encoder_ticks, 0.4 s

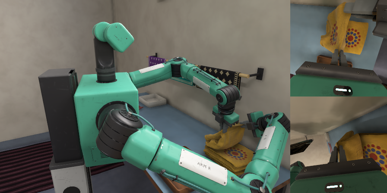R joints 61 22 -51 73 -73 67 26, 707 -1 190, -1 90 -45, 12 -44 -89, 7. L joints 103 7 -102 91 89 -94 95, 581 -24 192, 20 28 -94, 24 -94 -22, 6. Torso joints 608. Base. Camera 45 -747 637, 20 93 -31, 98 -22 -3
2747,2302,1471,2878,1223,2815,2338,7,3219,2125,887,3082,3057,980,3129,6,608,0,0,2048

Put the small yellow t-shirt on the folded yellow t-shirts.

2753,2329,1442,2855,1188,2841,2302,8,3176,2045,865,2987,3033,984,3113,7,608,0,0,2048
